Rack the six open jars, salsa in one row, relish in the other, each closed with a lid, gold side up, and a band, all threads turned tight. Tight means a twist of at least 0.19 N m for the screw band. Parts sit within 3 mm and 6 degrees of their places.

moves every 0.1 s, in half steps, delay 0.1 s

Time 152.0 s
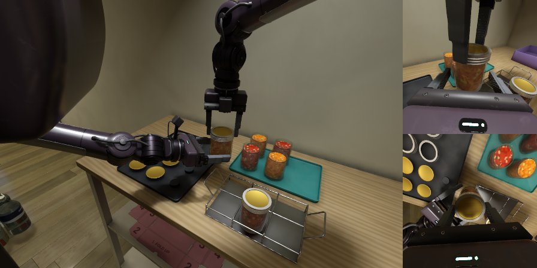C528 R517569376500600500599500489070e563470328 L518583376593518532533500406091e387538331

R438496475
R472494491
R524494508
R550496514
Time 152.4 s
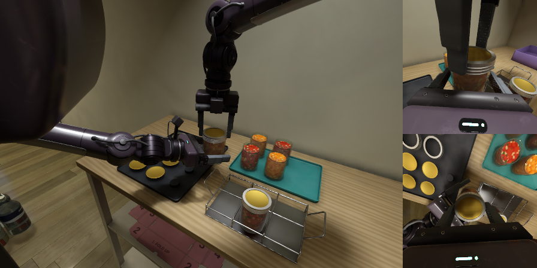C528 R512569374500600500599500489070e563473331 L517583376593518532533500406091e387538331

R535496507
R473496486
R434496477
R470494490
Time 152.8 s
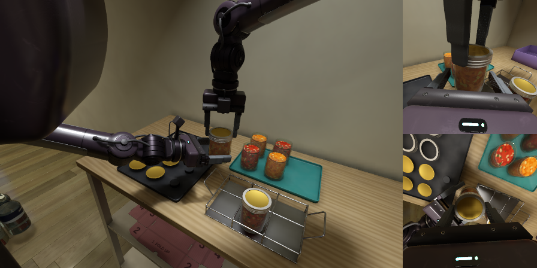C528 R513570374500600500599500489070e563470329 L518583376593518532533500406091e387538331

R524496508
R552496515
R535496507
R473496486
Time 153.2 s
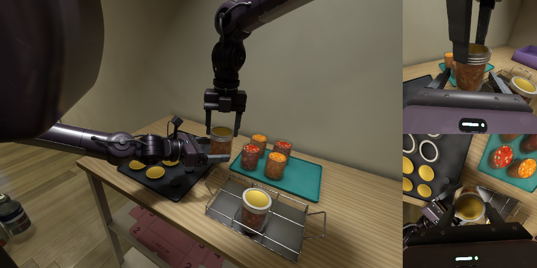C528 R518569376500600500599500489070e563470328 L517583376593518532533500406091e387538331

R436496475
R470494490
R522494507
R549496515
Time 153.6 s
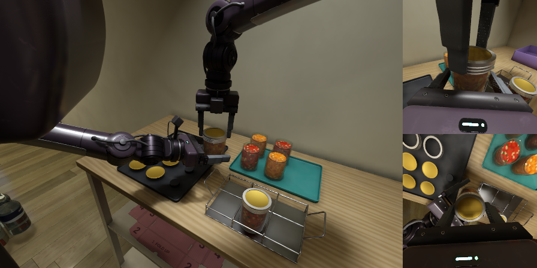C528 R512569374500600500599500489070e563473331 L517583376593518532533500406091e387538331

R535498507
R474496488
R437494477
R470494490
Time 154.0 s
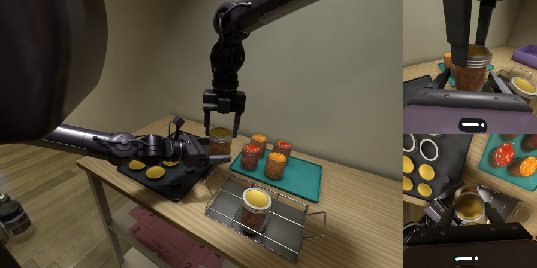C528 R513570374500600500599500489070e563470329 L518583376593518532533500406091e387538331

R515496507
R524496506
hold
hold
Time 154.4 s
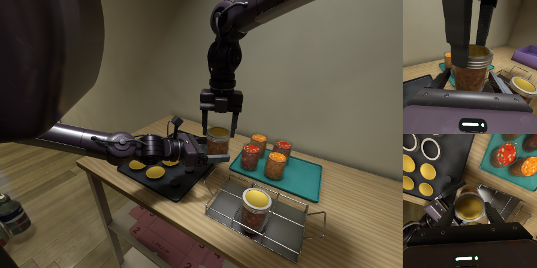C528 R514569375500600500599500489070e563471329 L517583376593518532533500406091e387538331

hold
hold
hold
R497494498 L497496498
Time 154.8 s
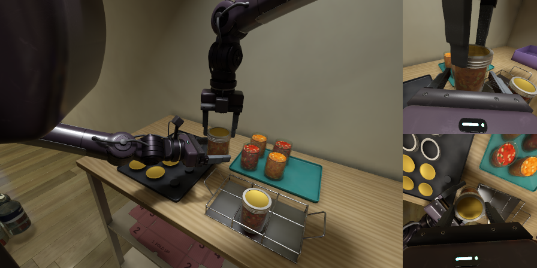C528 R514569375500600500599500489070e563471330 L518583376593518532533500406091e387538331

R497494498 L497498498
hold
R497496498
hold
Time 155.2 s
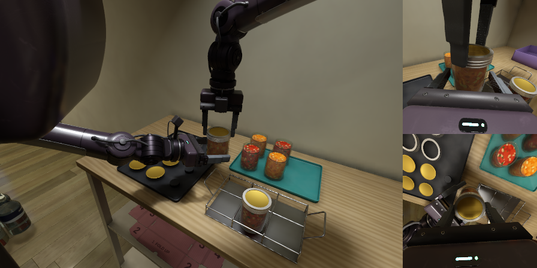C528 R514569375500600500599500489070e563471330 L517583376593518532533500406091e387538331

hold
L498496496500500500465
hold
L498498499
hold
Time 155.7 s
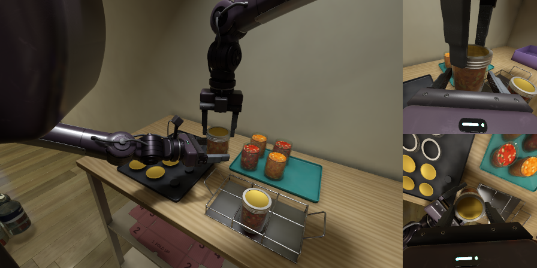C528 R514569375500600500599500489070e563471330 L517583376593518532533500406078e387538331

hold
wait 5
L501498496
hold
L499498494
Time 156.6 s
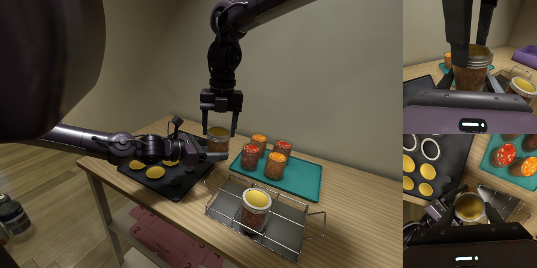C528 R514569375500600499599499489070e563471330 L517583376593518532533500406069e387538331

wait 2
R496496499502508501500
R496496499502514501500
R497494500502512501500
hold
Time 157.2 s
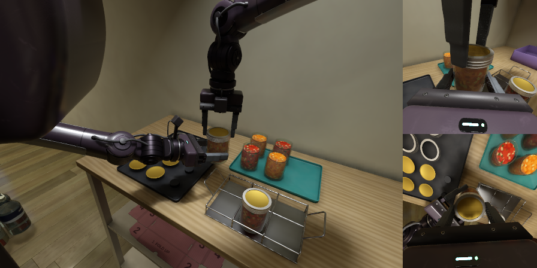C528 R514569375500600499599500486071e563471330 L517583376593518531531500405069e387538332

hold
L500498497500496500531
hold
hold
hold
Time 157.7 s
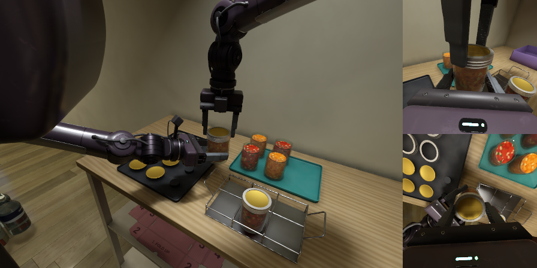C528 R514569375500600499599500484070e563471330 L518583376594518530531499405073e387538332

hold
R498496496
hold
hold
hold
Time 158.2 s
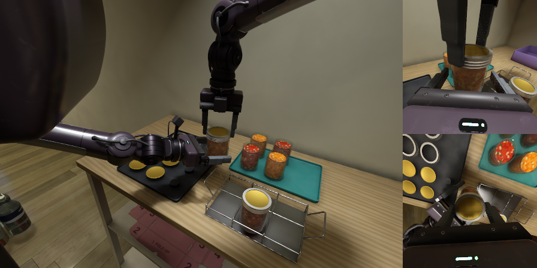C528 R514569375500600500598500482070e563471329 L518583376593518532533499405100e387538331

R505496494500498500500 L479498491
R513496487501496498500 L458496483
R524496478501490498500 L428496472
R538494471500486500500 L403496463
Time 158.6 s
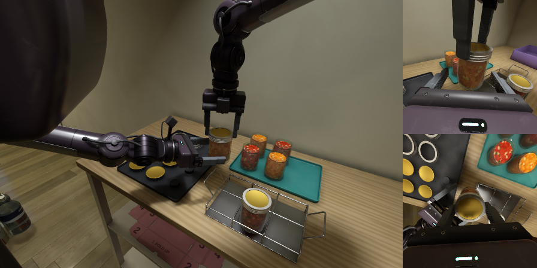C528 R516569374500600500599500485070e563469328 L512582374593518532533499406100e382539331

R552494462500484500500e498450448 L385496456e389494483
R567496456500484500500 L377496453501500498500e385484479
R584496446500482500500 L373496452e386476470
R598496439501482498500 L373496452e391466461
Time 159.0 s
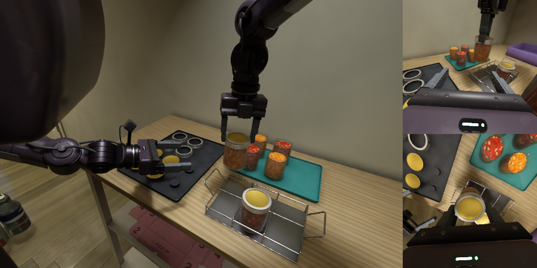C528 R529569365499600500600501498070e563458317 L486582365593518532533500406100e357538327

R600498436500482497500 L373496452e396458455
R597500436498482499500 L373498452e404452451
R586508445500482500500 L383498458e417452454
R574518453501482498500 L400498463e435454457
